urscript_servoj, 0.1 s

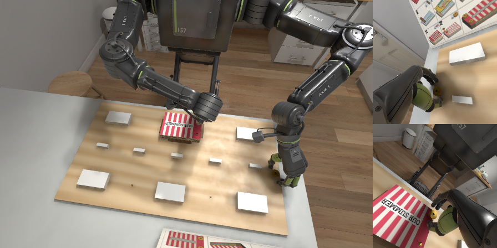R joints 84 -1 -93 69 121 -99 -111, 368 60 59, -1 0 -100, -100 -4 1, 36, tips 15 21 124, 23 72 125, 6 72 125, -10 40 66, -22 39 60. L joints 93 58 -111 102 49 -66 89, 540 341 27, 0 -1 -100, -86 -50 0, 40, tips 15 -19 124, 24 -74 125, 6 -74 125, -10 -40 66, -22 -39 60. Torso joints 335. Base. Camera 777 59 636, -54 -6 -84, -14 99 2
servoj([1.4739, -0.0234, -1.6287, 1.2027, 2.1052, -1.7238, -1.9317]) # right
rq_move(159) # right
set_thumb([0.015, 0.021, 0.124]) # right
set_index([0.023, 0.072, 0.125]) # right
set_middle([0.006, 0.072, 0.125]) # right
set_ring([-0.010, 0.040, 0.066]) # right
set_little([-0.022, 0.039, 0.060]) # right
servoj([1.6292, 1.0083, -1.9382, 1.7723, 0.8515, -1.1475, 1.5496]) # left
rq_move(149) # left
set_thumb([0.015, -0.019, 0.124]) # left
set_index([0.024, -0.074, 0.125]) # left
set_middle([0.006, -0.074, 0.125]) # left
set_ring([-0.010, -0.040, 0.066]) # left
set_little([-0.022, -0.039, 0.060]) # left
set_torso([0.335])
set_base([0.000, 0.000, 0.0000])

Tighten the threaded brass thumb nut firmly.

servoj([1.4777, -0.0262, -1.6314, 1.2014, 2.0989, -1.7276, -1.9362]) # right
set_index([0.023, 0.073, 0.125]) # right
set_ring([-0.010, 0.040, 0.065]) # right
set_little([-0.021, 0.039, 0.060]) # right
servoj([1.6295, 1.0072, -1.9379, 1.7721, 0.8523, -1.1482, 1.5495]) # left
set_index([0.024, -0.075, 0.125]) # left
set_little([-0.021, -0.039, 0.060]) # left
set_base([0.000, 0.000, 0.0001])
